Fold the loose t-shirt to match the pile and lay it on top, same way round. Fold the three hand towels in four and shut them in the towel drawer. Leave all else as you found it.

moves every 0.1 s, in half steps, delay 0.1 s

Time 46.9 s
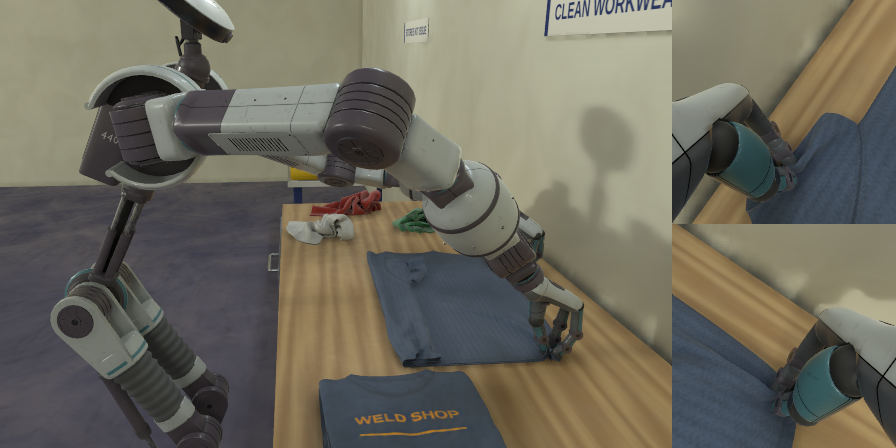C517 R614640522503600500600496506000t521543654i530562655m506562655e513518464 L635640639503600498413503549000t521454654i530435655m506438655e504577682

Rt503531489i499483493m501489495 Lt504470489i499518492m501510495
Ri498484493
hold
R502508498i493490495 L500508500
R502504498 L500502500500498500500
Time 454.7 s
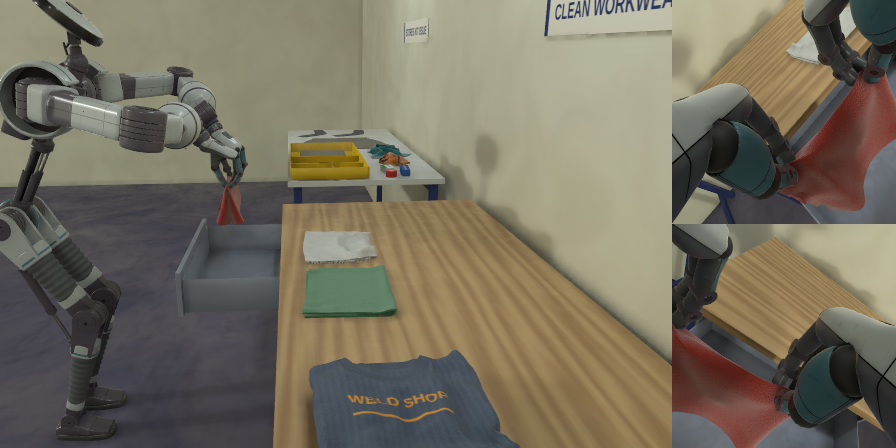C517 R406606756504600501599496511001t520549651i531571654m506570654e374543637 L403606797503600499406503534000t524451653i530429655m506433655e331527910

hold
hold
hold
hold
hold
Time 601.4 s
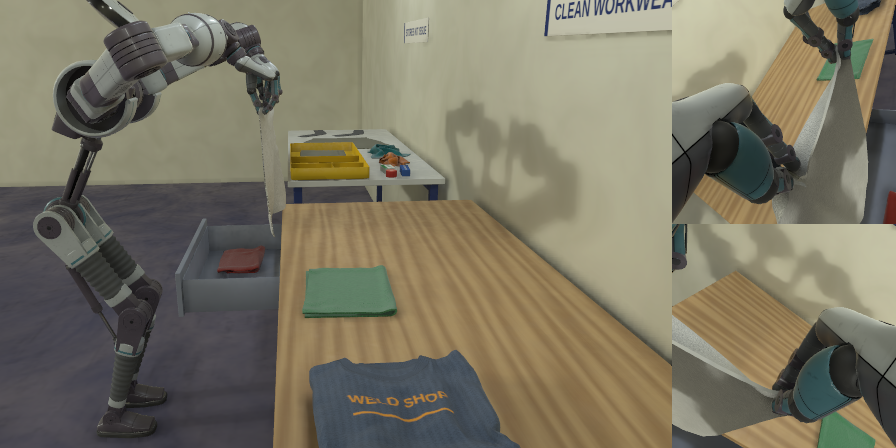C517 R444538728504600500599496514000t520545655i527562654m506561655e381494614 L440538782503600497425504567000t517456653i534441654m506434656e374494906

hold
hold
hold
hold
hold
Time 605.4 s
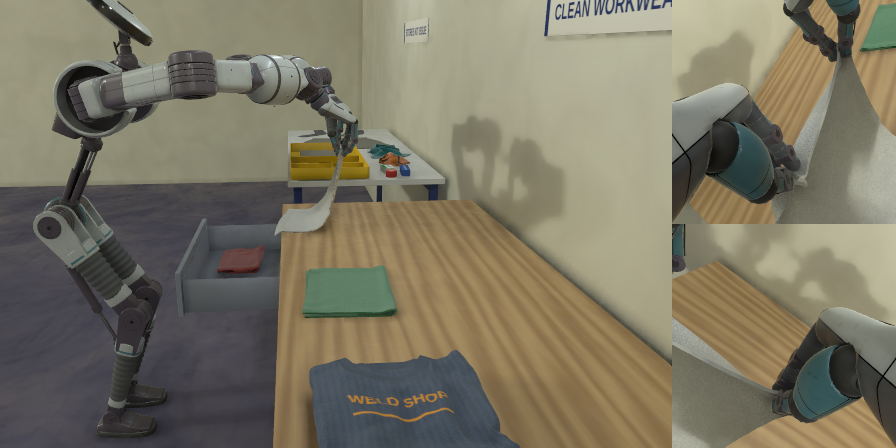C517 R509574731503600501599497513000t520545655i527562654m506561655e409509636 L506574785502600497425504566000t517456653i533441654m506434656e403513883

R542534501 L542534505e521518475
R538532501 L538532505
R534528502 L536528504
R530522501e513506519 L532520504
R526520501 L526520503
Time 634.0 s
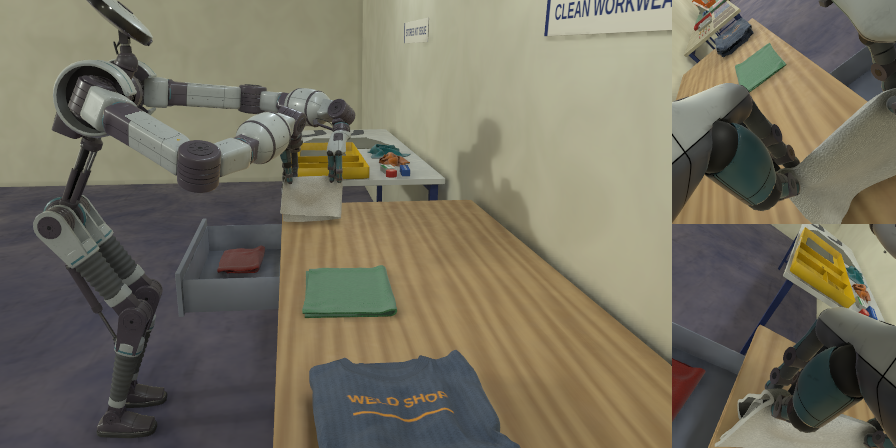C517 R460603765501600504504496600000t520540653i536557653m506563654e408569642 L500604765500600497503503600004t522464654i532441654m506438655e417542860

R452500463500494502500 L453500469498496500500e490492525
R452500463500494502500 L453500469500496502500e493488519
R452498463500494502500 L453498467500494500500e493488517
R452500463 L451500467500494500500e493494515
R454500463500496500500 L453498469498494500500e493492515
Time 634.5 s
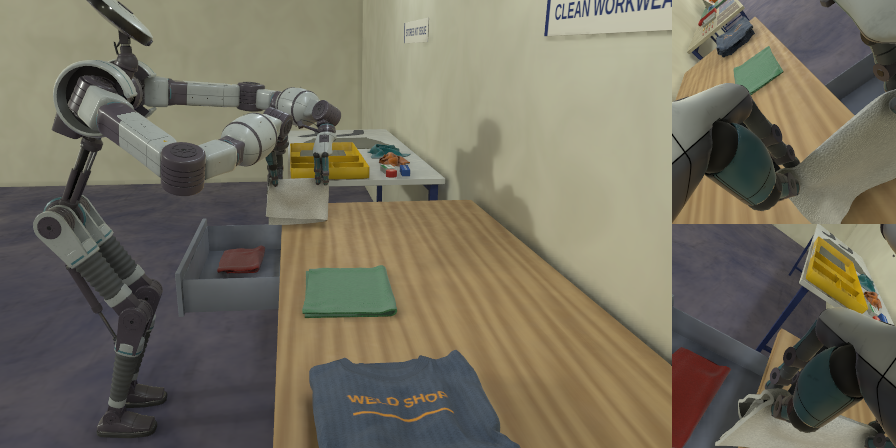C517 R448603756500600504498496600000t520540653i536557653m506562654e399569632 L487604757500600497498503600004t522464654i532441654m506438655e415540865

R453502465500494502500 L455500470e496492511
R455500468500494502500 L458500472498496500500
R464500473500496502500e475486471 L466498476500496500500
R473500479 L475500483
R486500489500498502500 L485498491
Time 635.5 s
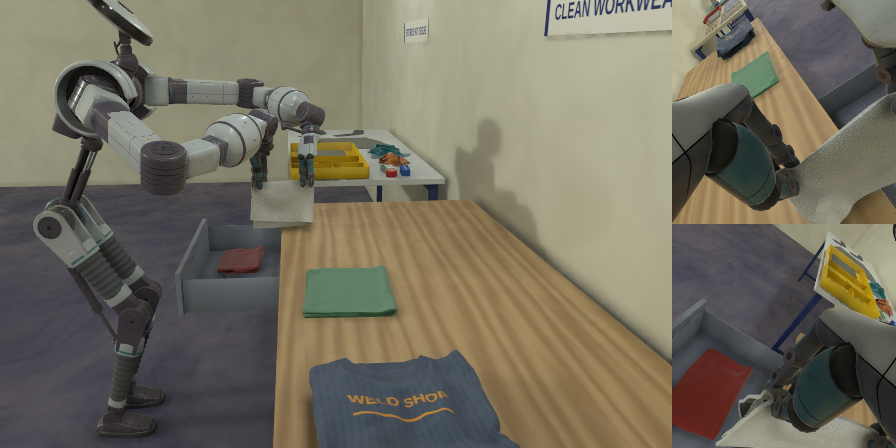C517 R436604747499600504494496600000t520540653i536558653m506562654e389566621 L476604749500600497495503600004t522464654i532441654m506438655e414537868

B497497500
B493492500
B488486500
R495498495500500498500 B483481500
B478476500
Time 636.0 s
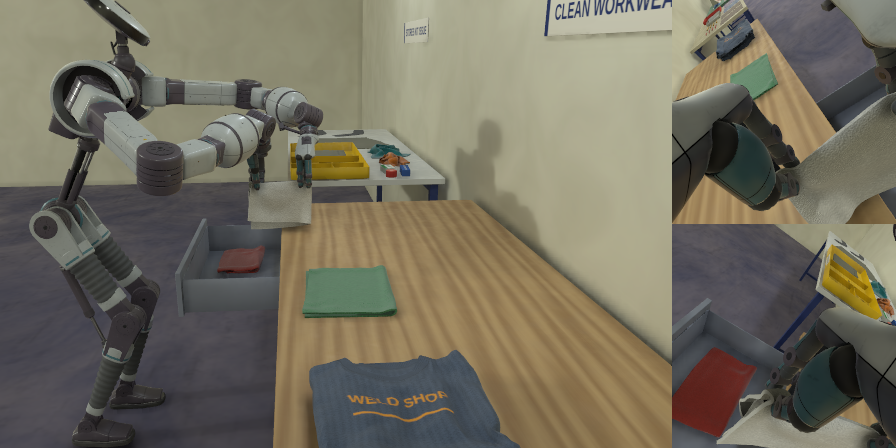C517 R433604743499600503494497600000t520540653i536558653m506562654e387566618 L473604745500600496494504600004t522464654i532441654m506438655e411537865

R497498495 B475471500
B472467499
B469465499
B467463500
B466462500
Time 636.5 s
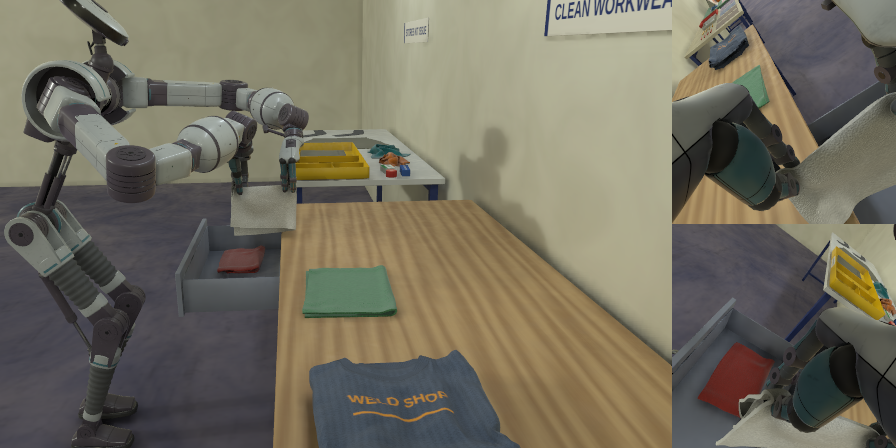C517 R420604725500600504494496600000t520540653i536558653m506562654e375566601 L460604728500600497495503600004t522464654i532441654m506438655e399537849

B466462500
B467463500
B469465500
B471467499
B474471499
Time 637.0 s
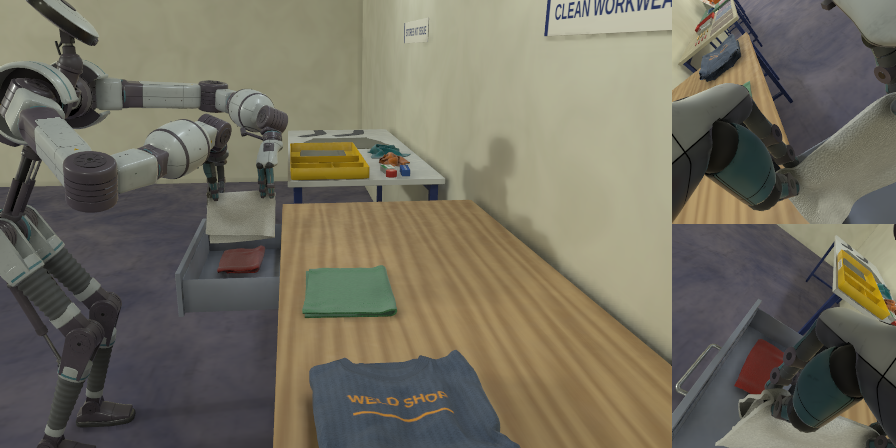C517 R404604705500600504494496600000t520540653i536558653m506562654e359566581 L444603707501600497495503600004t522464654i532441654m506438655e384537829

B478475500
B483480500
R501500504 B487485500
B492491500
hold
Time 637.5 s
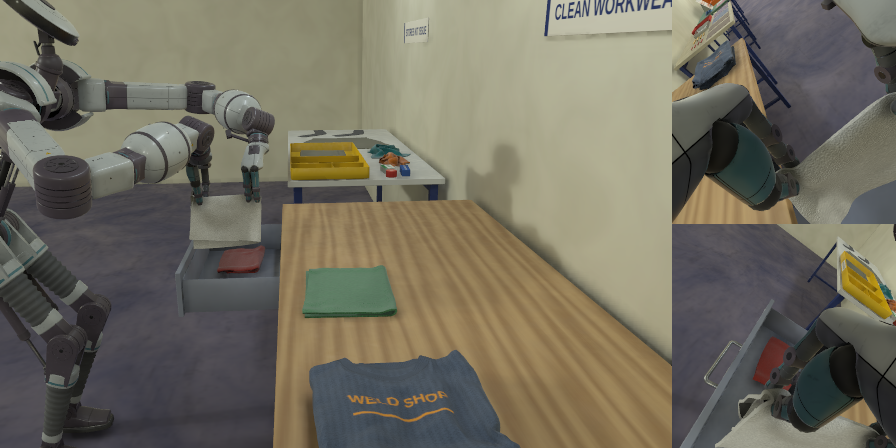C517 R395603693500600504494496600000t520540653i536558653m506562654e349566568 L435603695501600497495503600004t522464654i532441654m506438655e374537816

hold
hold
hold
hold
hold
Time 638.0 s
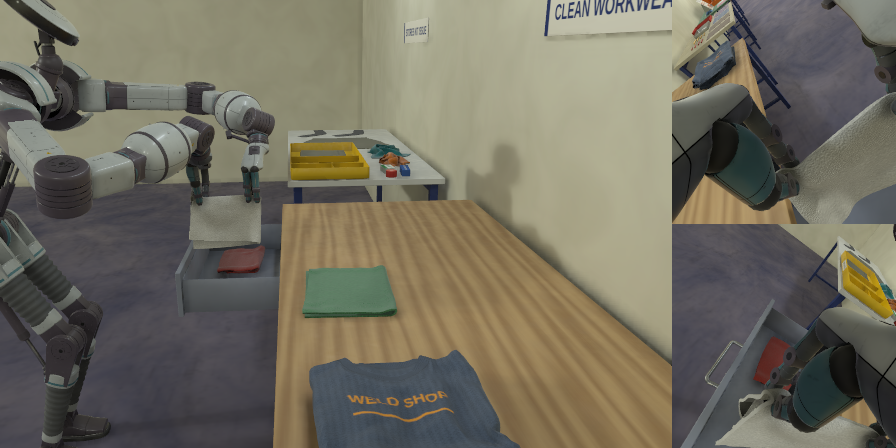C517 R395604693500600504494496600000t520540653i536558653m506562654e348566567 L435604696500600497495503600004t522464654i532441654m506438655e373537815

hold
hold
hold
hold
hold
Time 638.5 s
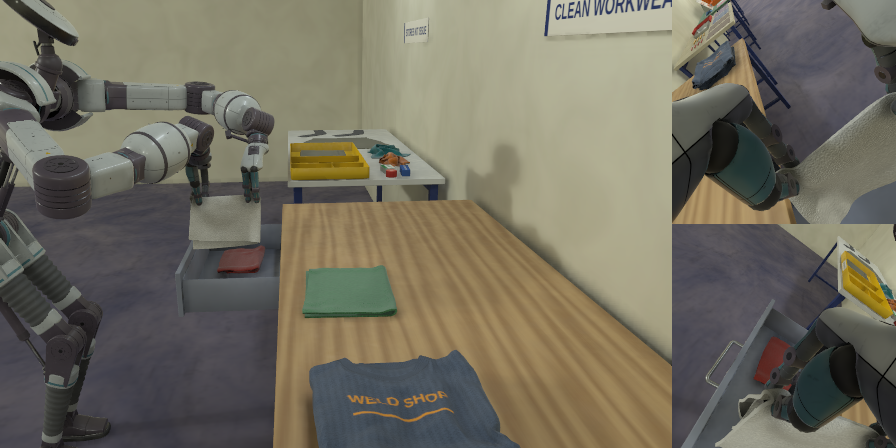C517 R395604693500600504494496600000t520540653i536558653m506562654e348566567 L435604695500600497495503600004t522464654i532441654m506438655e373537815

hold
R500500500
L500500500
hold
hold
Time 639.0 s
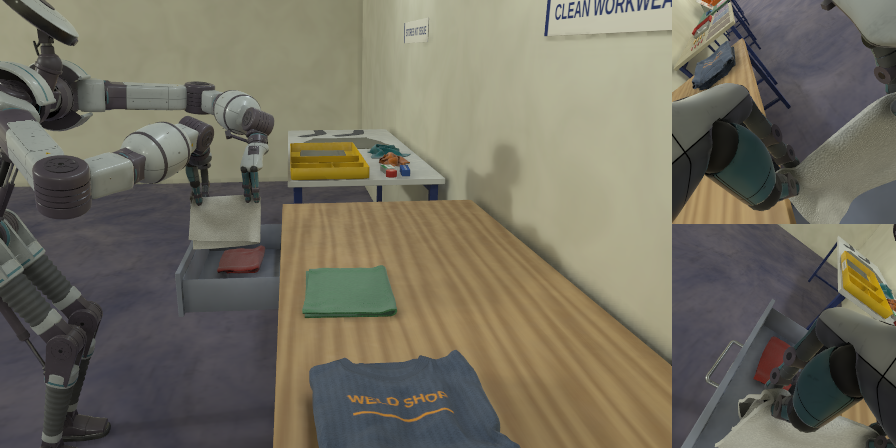C517 R395604693500600504494496600000t520540653i536558653m506562654e348566567 L435604695500600497495503600004t522464654i532441654m506438655e373537815

hold
hold
hold
hold
hold
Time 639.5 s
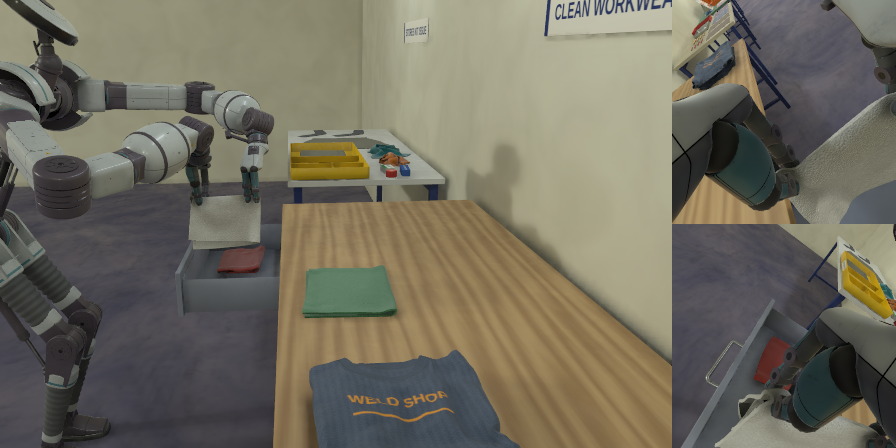C517 R395604693500600504494496600000t520540653i536558653m506562654e348566567 L435603695500600497495503600004t522464654i532441654m506438655e373537815

hold
hold
hold
hold
hold
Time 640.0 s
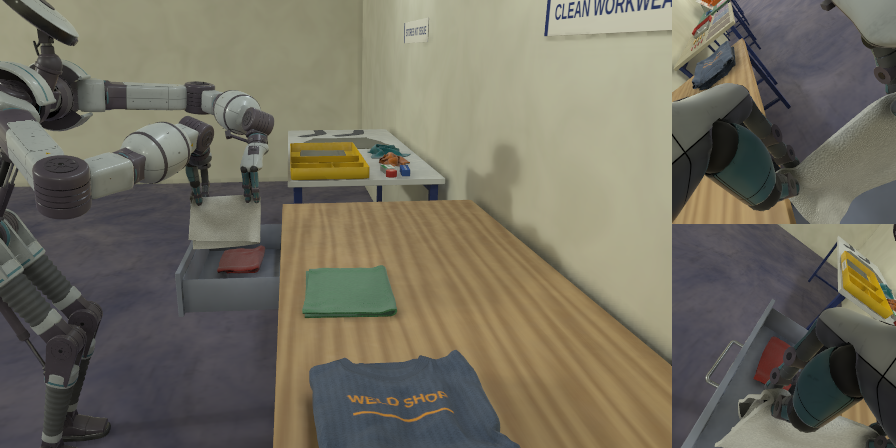C517 R395604693500600504494496600000t520540653i536558653m506562654e348566567 L435603695500600497495503600004t522464654i532441654m506438655e373537815

hold
hold
hold
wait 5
R500506498 L500506498
R501512496 L501512496
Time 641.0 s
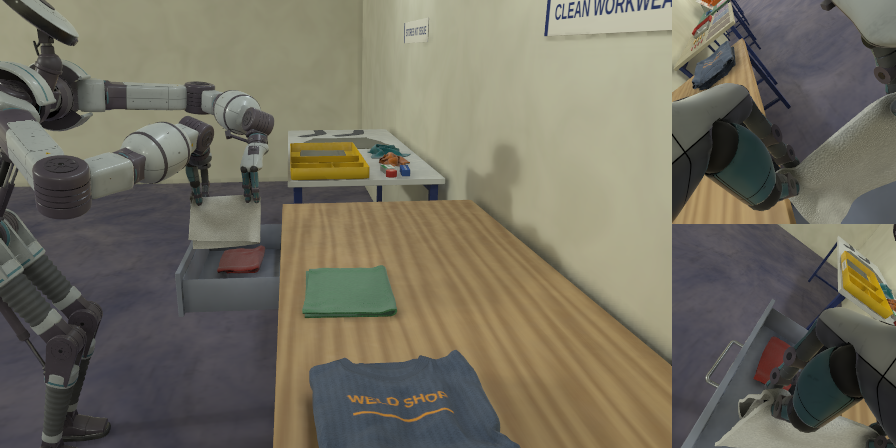C517 R395604693500600504494496600000t520540653i536558653m506562654e348566567 L435603695500600497495503600004t522464654i532441654m506438655e373537815

R501520494 L503520494
R501522492m500492496 L503522492
R502526490 L501528492
R502528490 L502528490
R502532488m501492496 L504532490
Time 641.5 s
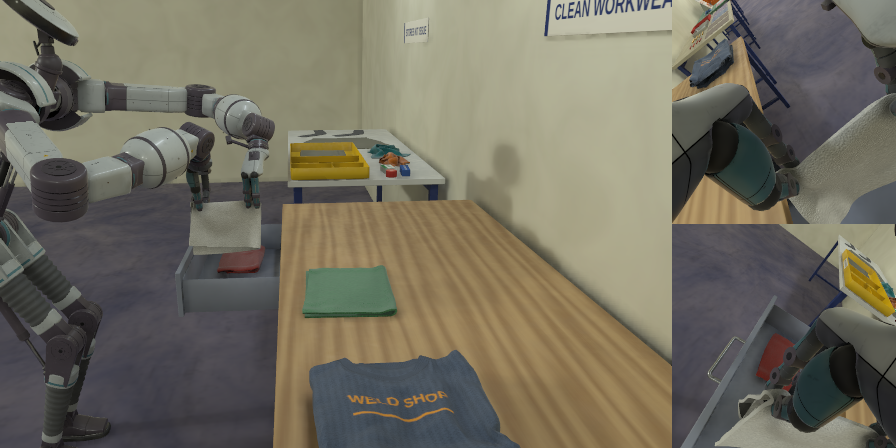C517 R395608691500600504494496600000t520540653i536557653m505562654e346568566 L435608694500600497495503600004t522464654i532441654m506438655e374540813

R502536486 L504536489500498500500e504514487
R503540484 L504542489e505516485
R502544486 L504544487e505520485
R503546484 L502548486e505526483
R503546484500498500500 L504548487e505526483
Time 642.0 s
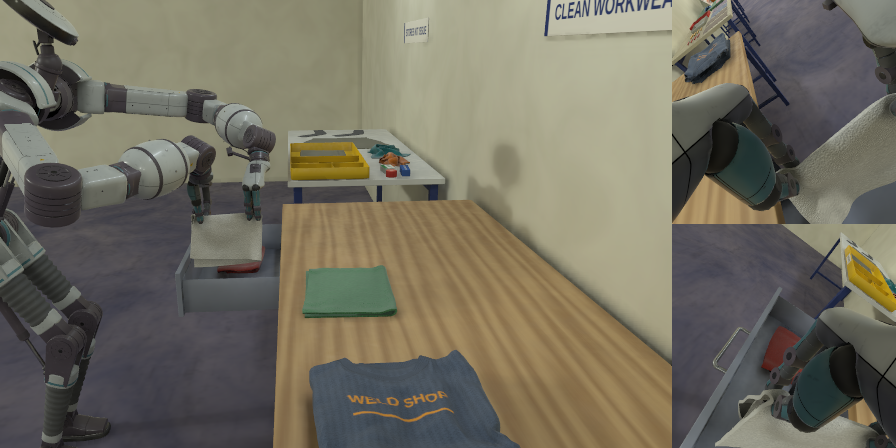C517 R396618688500600504494496600000t520540653i536557653m505562654e343570565 L436618690500600497494503600004t521464654i532441654m506438655e375545809

R503546484 L504546487e503526484
R500548488498500500500 L502548486498500500500e501528484
R500548488 L502548488
R500550490498500500500 L502550490498500500500
R500550490498500500500 L502552490
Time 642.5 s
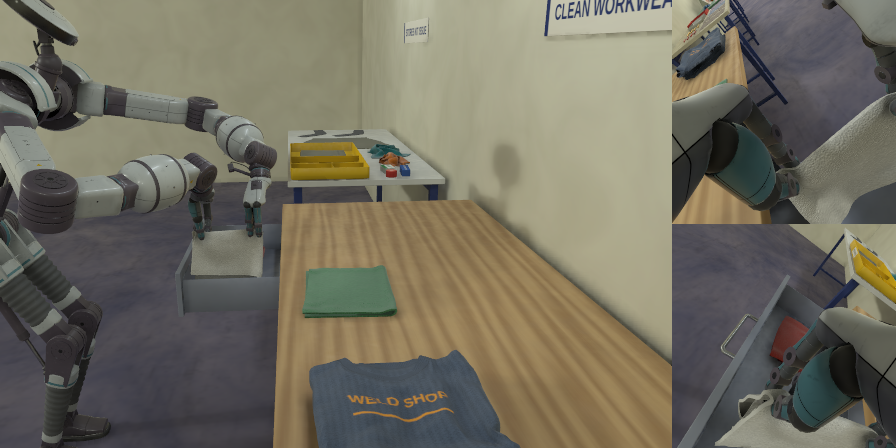C517 R397630684500600503494497600000t520540653i536557653m505562654e340574564 L437630687500600496494504600004t521464654i532441654m506438655e376552805

R502548490498500500500 L502550490496498497500
R502548490498500500500 L502546490e498528489
R499548494496500499500 L501548494498500500500e498528487
R497546504496500499500 L502542502496500499500e495528495
R499540516494500499500 L499540518496500499500
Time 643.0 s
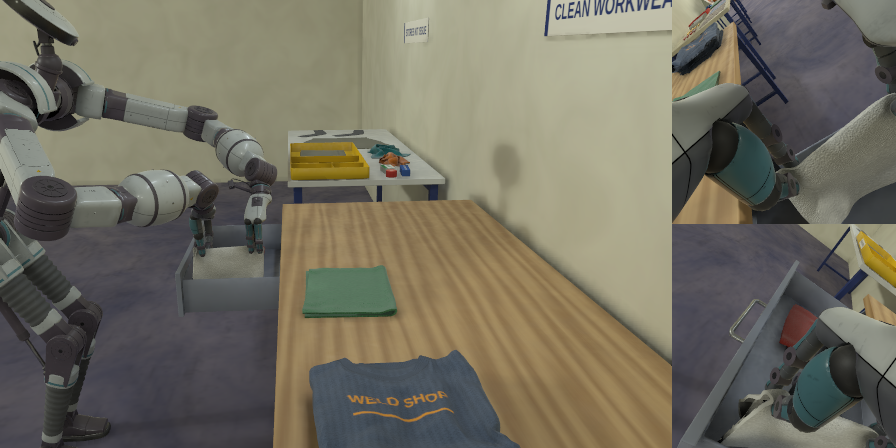C517 R397643682500600501494499600000t520540653i536557653m505562654e338578565 L437643684500600494493506600004t521464654i532441654m506438655e375561801

R498528534494500499500e522514526 L500530536496500499500
R496518546494500499500e529514531 L498522546496500499500t503469490
R495516550494500499500 L498516548494500499500
R495516550492500499500 L496516548494500499500
R495516550492500499500 L498516548496500499500
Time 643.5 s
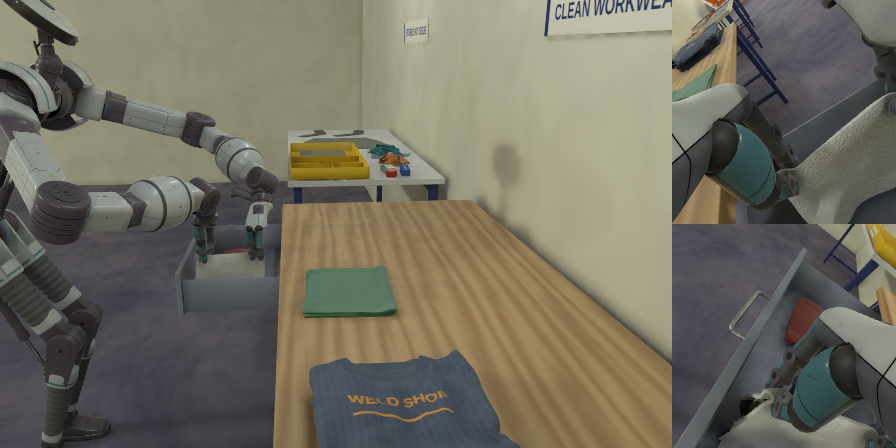C517 R397651690500600496493504600000t520540653i536557653m505562654e343582572 L437651693501600490493510599004t521463654i533441654m506438655e370567807

R497514550494500499500 L500516549496500499500e478512535
R497516550494500499500 L498516548496500499500e476514532
R495518550492500499500 L495520550496500499500e474518532
R496520548492500499500 L496520546494500499500e475520528
R496524546492500499500 L496526544494500501500e474524524
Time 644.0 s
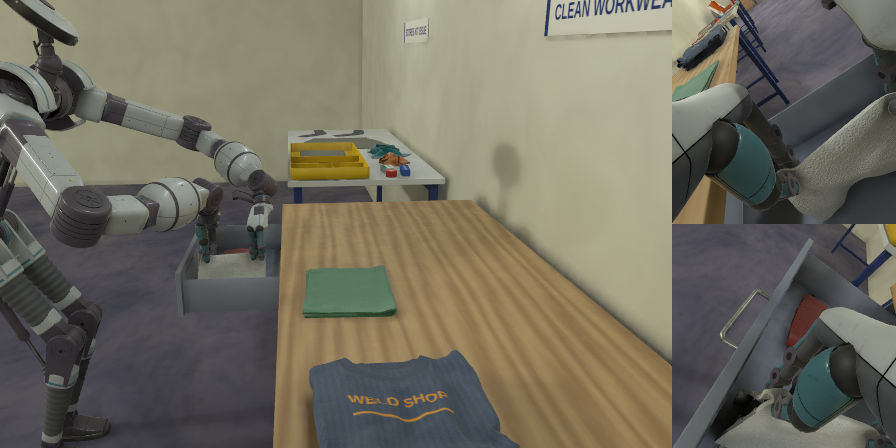C517 R396655702500599490493510599000t520540653i536557653m505562654e351588582 L436655705501599487493513599004t521463654i533441654m506438655e364571816

R496526546490500498500 L499528542494500501500e474526522
R496526546490500498500 L498530544494500501500e474526522
R496528546490500498500 L496528544494500499500e474526520
R496526544490500498500 L496526544494500499500e475524518
R494526546490500498500 L497528542494500499500e475524516
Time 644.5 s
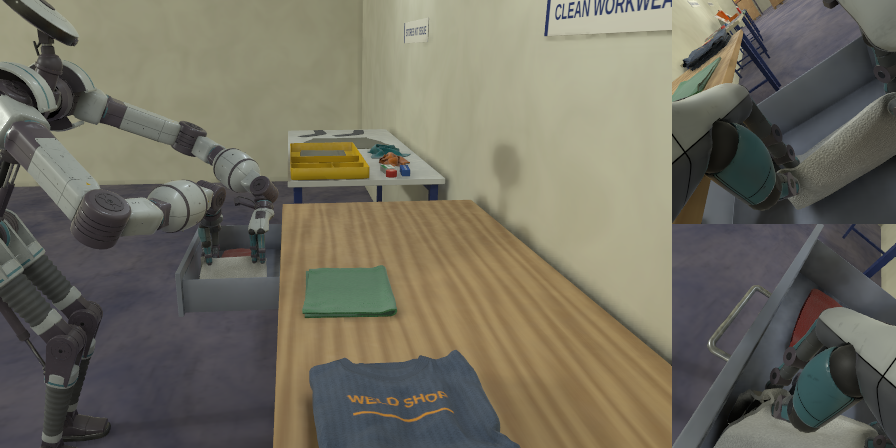C517 R396662713501598482493518598000t520540653i536557653m505561654e357593595 L435662716501598481493519598004t521463654i533441654m506438655e357577822

R494530544490500498500 L495532540494500499500e475526514
R495532542490500498500 L497532538494500499500e478526510
R497530538492500499500t505530490 L498532536494500499500e481524507
R496530534492500499500 L498532532
R497528530492500499500 L499528528496500499500
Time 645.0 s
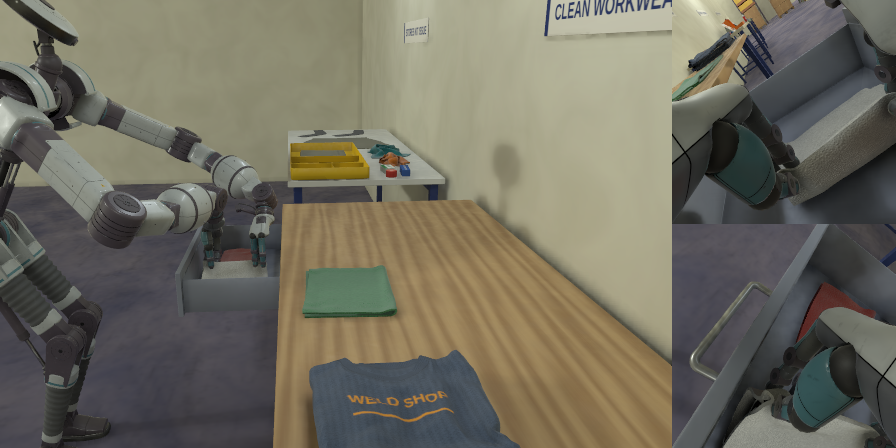C517 R395670723501596473493527596000t520540654i536557653m505561654e362597608 L434670726502597476493524597004t521463654i533440654m506438655e351584825

R497526528494500499500m501492496 L497528526
R498524526494500499500 L498526524496500499500
R498520524 L500520520
R499518520496500499500 L499520520
R497516516496500499500 L499516516498500500500
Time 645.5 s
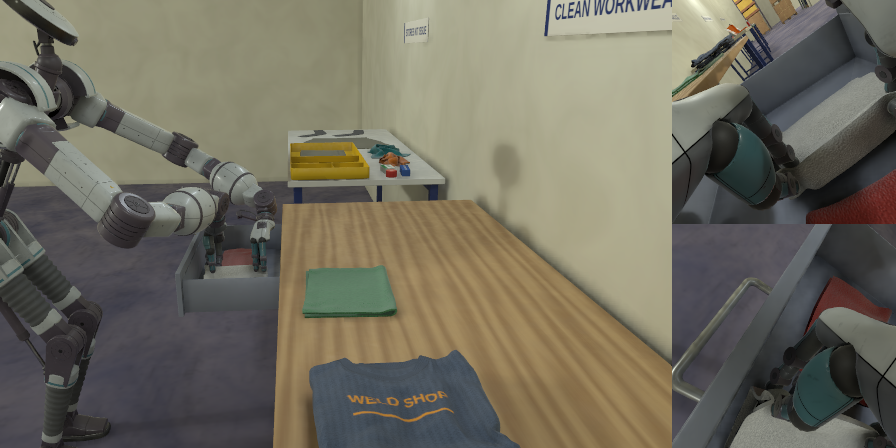C517 R394677730502595468493532595000t520540654i536557653m505561654e364600617 L434677732502596473493527596004t521463654i533440654m506437656e347589826

R498512514 L498516514
R499506508498502500500 L499514508
R499502504
Lt503468489
hold
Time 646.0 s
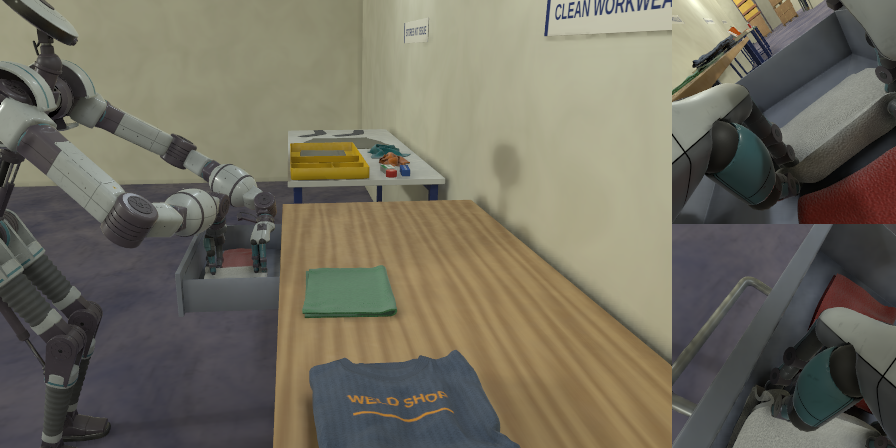C517 R394679732502594466494534594000t520540654i536557653m505561654e364601621 L434679735502596472494528596004t521464654i533441654m506437655e346590826

Lt503469490
R500496502t504522493i493495497m501499498 L500500500t502476493i497507497m501504497
R500492500t502507497i494510501m501511500 L500496500t501490497i498491501m500490499
R500492500t502496500i496519502m501514501 L500496500t500501499i499486500m500486500
Rt504492500i499518501m501514500 L500500500t500503499i499480499m500487499
Rt503490501i499518500m500514501 Lt500505500i498482499m500488499
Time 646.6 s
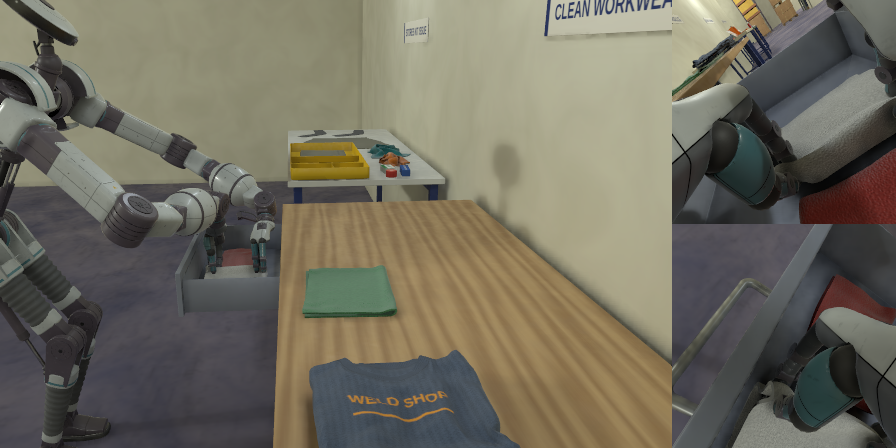C517 R394678732502594466494534594007t519542652i531568655m506571654e364601621 L434678735502596472494528596011t521461653i531432655m506428655e346590827

R502498500t501496500i499508499m500507500 Li498488500
Rt500499500i500502499m500502500 Li499498500m500498500
Rt499501500i500498500 Li501503500
Rm500499500 Lt501495499i501501500m500501500
Lt501489498i500503499m500501499
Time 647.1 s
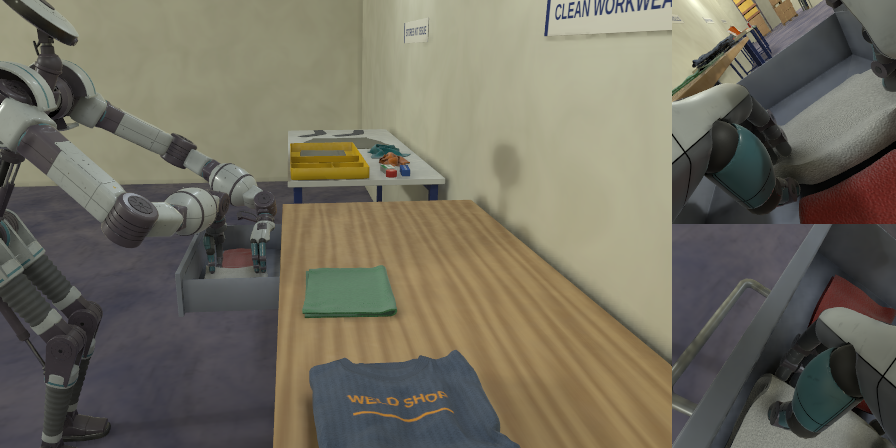C517 R394678732502594466494534594027t522534653i530582654m506582654e364601621 L434678735502596472494528596028t521466653i529417654m506418654e346590827

Lt501484497i500505499m500502499
Li500505499
Lt500493498i500504499m500503499
Lt500499500i500502500m500503500
R500498502 L500498500t499502500i500500501m500502500
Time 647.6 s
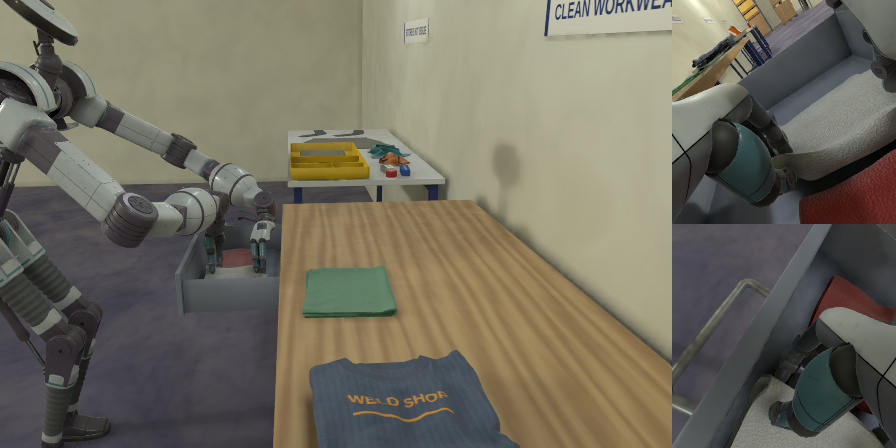C517 R394678732502594466494534594026t521535653i530581654m506582654e364601621 L434678735502596472494528596012t523453651i530421653m506419653e346590827

R500488502506500499500 L500488502504500501500t499503501i500499500m500501500
R500474500512500500500 L502474502508500501500t499503501i500499500m500501500e514468513
R500460498520500501500e493488460 L502458502512500500500t499502501i500498500e519452518
R501452496524500502500 L500448498514500500500t500502501e519446520
R501444494522500502500 L501442496514500502500m500500501
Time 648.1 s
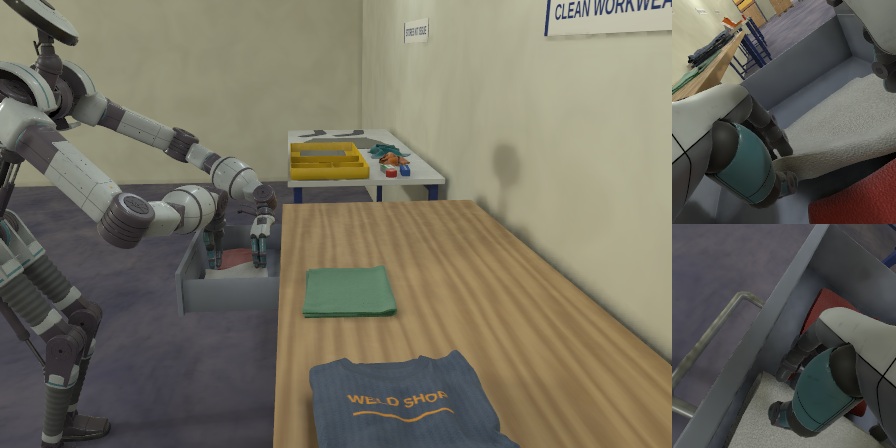C517 R394672733502597476494524597026t521535653i530581654m506582654e363600617 L434672736502598479493522597018t522458652i530419654m506420654e348584829

R499442492518500503500 L501440496512500502500t500501500i500499500
R501440492516500503500 L503440494510502502500
R503440492512500502500 L503440492508502501500m500500499e517454509
R504442490510500502500 L504442490506500501500t500506501i500500501e517454507
R504442490512500502500 L504440490506500501500m500499500
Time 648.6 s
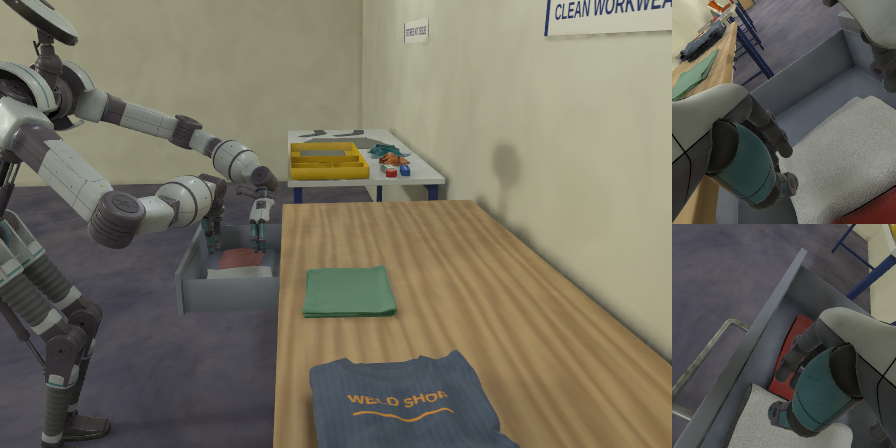C517 R394657732501599490494510599026t521535653i530581654m506582654e361597606 L434657734501599488494512599020t522459653i530418654m506420654e352572832

R504440490512500502500 L501440492508500501500
R502442490510500502500 L501440492508500501500
R502442490510500500500 L503442492506500501500
R502448490510500502500 L503448492506500501500e514462500
R503458494508500501500 L503458492506500501500
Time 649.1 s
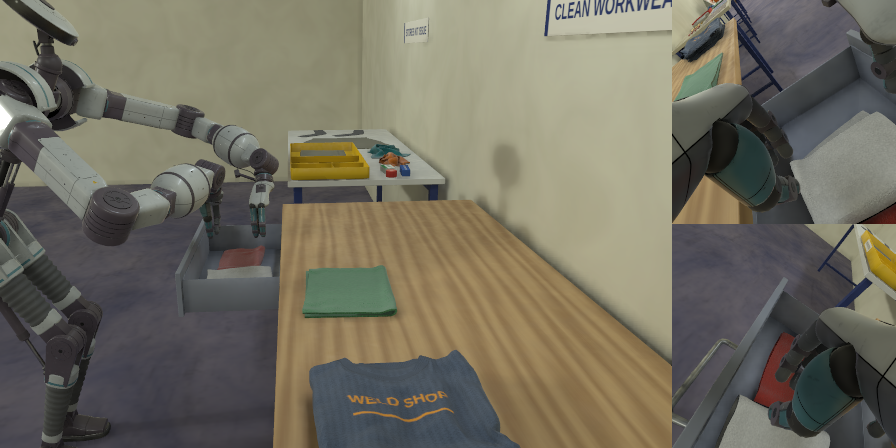C517 R395641730500600500494500600026t521535653i530581654m506582654e360592600 L435642733501600494493506600026t522465654i530418655m506419655e355561834

R503470496506500501500 L501468494
R500486498 L500484498
hold
R500500500
hold
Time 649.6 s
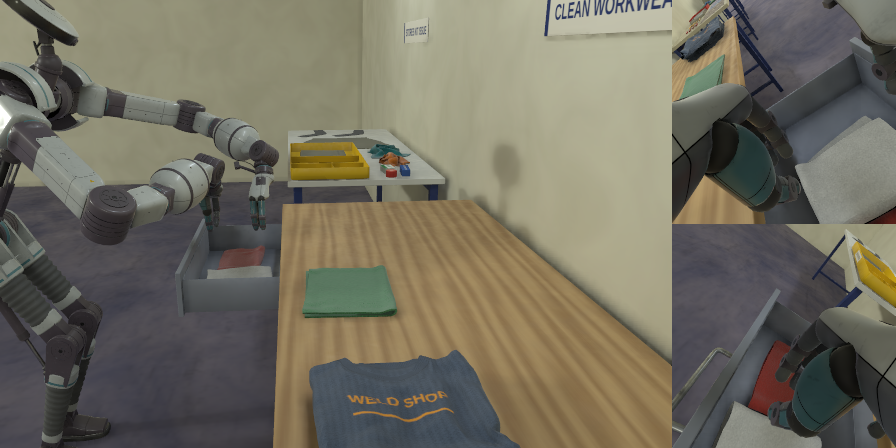C517 R395636729500600503494497600026t521535653i530581654m506582654e360591597 L435636732500600496493504600026t522465654i530418655m506419655e357556834

R502496498t500498500i500502500m500502500 L502498498t500501500m500499500
R509486495t500494500i500506500m500506500 L509488493t500505500i500496500m500496500
R518474491t500491500i500509500m500509500e509480493 L520474489500502500500t500508500i500493500m500492500
R529460485500502500500t500489500i500511500m500510500 L531458483t500511500i500490500m500490500
R540452479m500507500 L543452477502502500500t500509500i500491500m500491500
